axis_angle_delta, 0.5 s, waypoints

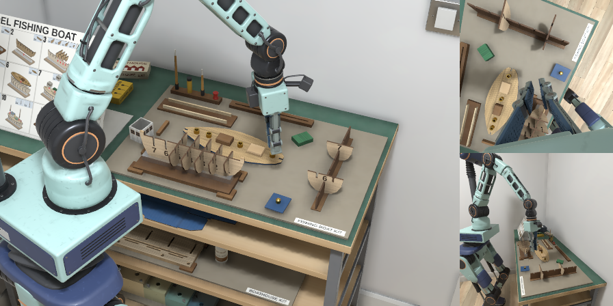R 473 -163 939, 9 -6 -99, -61 -79 -1, 16. Camera -630 -931 2017, 60 49 -64, 64 -77 0

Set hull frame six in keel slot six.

position: 5.3 -12.6 -2.5; rotation: 0.14 0.11 -0.98 31.7
